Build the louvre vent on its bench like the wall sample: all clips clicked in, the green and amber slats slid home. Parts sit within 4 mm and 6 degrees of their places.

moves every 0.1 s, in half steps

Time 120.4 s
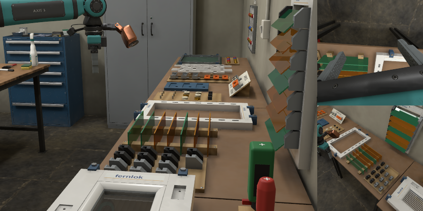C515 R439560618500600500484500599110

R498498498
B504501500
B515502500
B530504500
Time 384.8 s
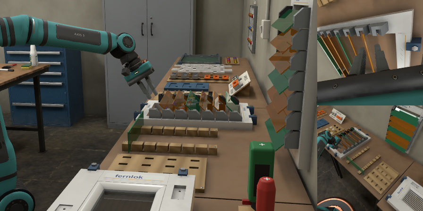C515 R492589633552585493416552512020

R465490372503502538500
R466490374503502538500
R466490374505502538500
R466490374505500538500
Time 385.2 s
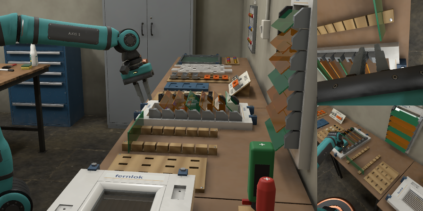C515 R486588608528596497405528514020

R466488374503500536500
R466490378503500536500
R471498393502502532500
R476508414502502526500
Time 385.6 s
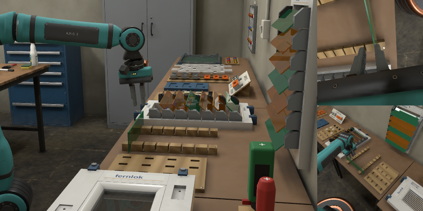C515 R480586587507600500401507514020

R484520446500502516500
R492528471
R496524488
hold
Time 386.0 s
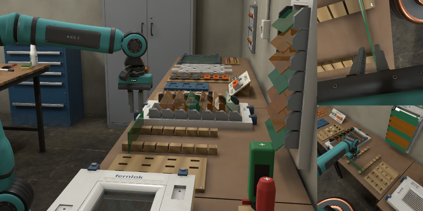C515 R478591580500600501401500515020

R498502500498500500500
R498498500
hold
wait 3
R498498502
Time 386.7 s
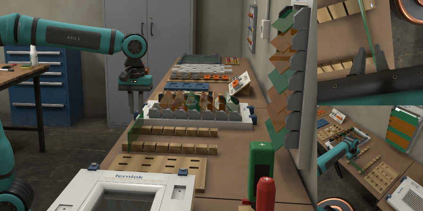C515 R478591580500600500401500515020

hold
hold
hold
R498512500
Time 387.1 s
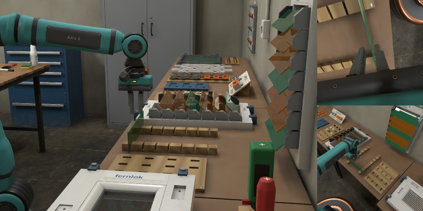C515 R478591580500600500401500515020

R498528500
R498548500
R498558500
R498556500
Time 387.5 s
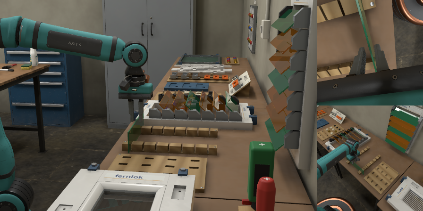C515 R478598580500600500401500515020

R498546500
R498526500
hold
hold
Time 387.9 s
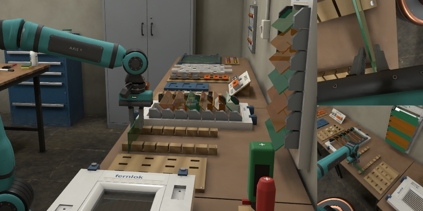C515 R478605581500600500401500515020

R498498498500500500480
hold
hold
R498498500
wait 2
R498496500
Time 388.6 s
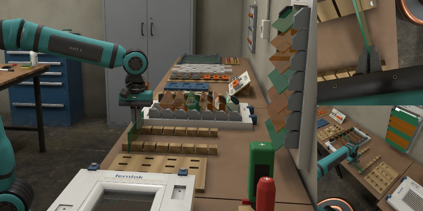C515 R478605580500600500401500515004

R498488500
R498476500
R498452500
R498430500
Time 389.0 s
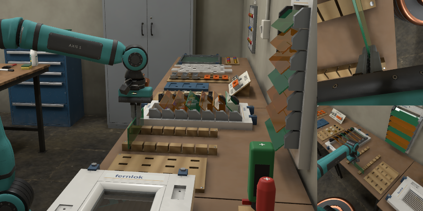C515 R478600581500600500401500515004

R498404500
R499392504
R501404522499500494500
R502428544498500486500
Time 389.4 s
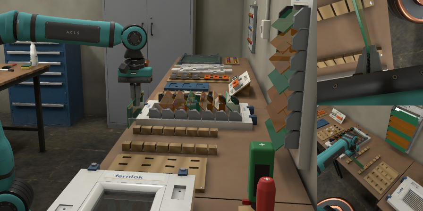C515 R478583583502600500401502515004

R504462578495500479500
R504484605494500471500
R505498623493500467500
R504502629494500462500
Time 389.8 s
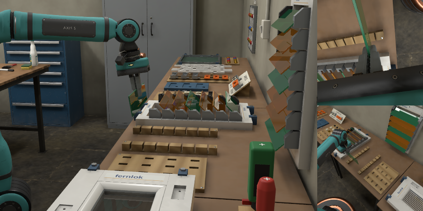C515 R479580601519598495403519515004

R505502633496500462500
R505502633496500462500
R505502633494498462500
R505502633494498462500
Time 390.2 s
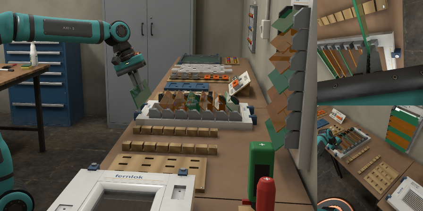C515 R481581624540591491410541514004

R505502633494498462500
R505502633494500462500
R504500631494500464500
R504504625494500464500
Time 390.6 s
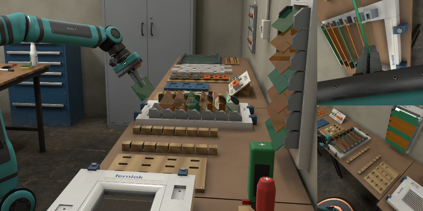C515 R482581647559580487421561512004

R507516604495500470500
R510532577496498476500
R511540543
R511538517
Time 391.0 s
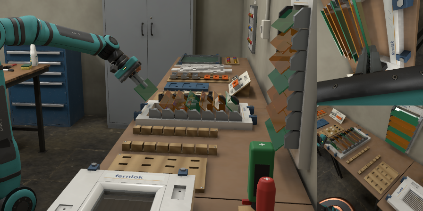C515 R483586660569571486429570510004

R504524501500500498500
R502510498
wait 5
R497496496
hold
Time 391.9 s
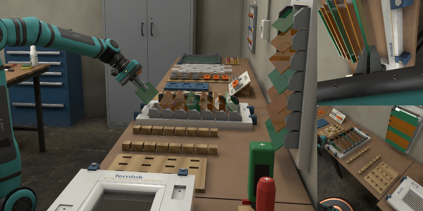C515 R484590661569571485430571510004

hold
R503502495
R510508497
R512510496
